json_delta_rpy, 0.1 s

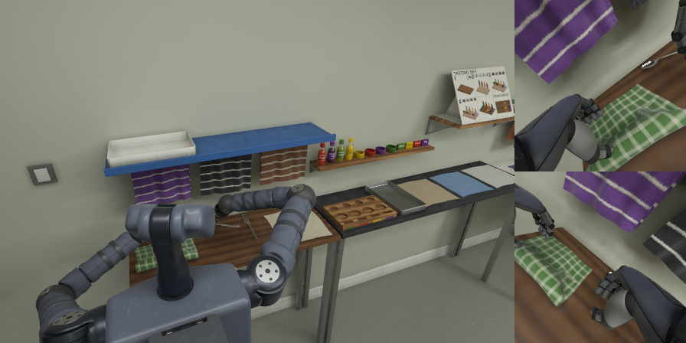R 614 -196 966, 2 14 -99, 98 20 5, 24, tips 15 27 124, 21 66 125, 4 66 125, -13 67 122, -27 69 109. L 638 26 943, 16 -9 -98, -98 12 -17, 53, tips 15 -13 124, 21 -81 125, 4 -81 125, -13 -81 122, -28 -83 109. Base. Camera -493 20 1816, 83 -33 -45, -38 -93 -1

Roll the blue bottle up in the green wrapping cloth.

{"right": {"position": {"x": -10.4, "y": -9.5, "z": 1.6}, "rotation": {"roll": -0.9, "pitch": -1.7, "yaw": -0.6}}, "left": {"position": {"x": -5.7, "y": -6.3, "z": -6.9}, "rotation": {"roll": 0.8, "pitch": -3.4, "yaw": 1.5}, "grip": 0.63, "thumb": {"thumb_x": 0.0, "thumb_y": 2.1, "thumb_z": 0.0}, "index": {"index_x": 0.0, "index_y": -1.9, "index_z": 0.0}, "middle": {"middle_x": 0.0, "middle_y": -2.0, "middle_z": 0.0}, "ring": {"ring_x": 0.0, "ring_y": -1.6, "ring_z": 0.0}, "little": {"little_x": 0.0, "little_y": -1.7, "little_z": -0.5}}}
